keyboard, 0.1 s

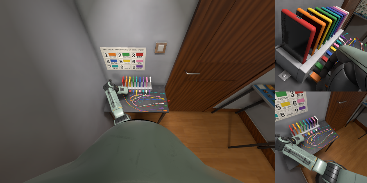R -152 833 568, -10 97 21, 98 6 20, 1, tips 22 40 129, 24 69 131, 8 53 79, -13 51 70. Base. Camera 1644, 0 82 58, 100 0 0

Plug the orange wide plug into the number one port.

> x1 thumb 0 1 0 index 0 -1 0 ring 0 0 -1
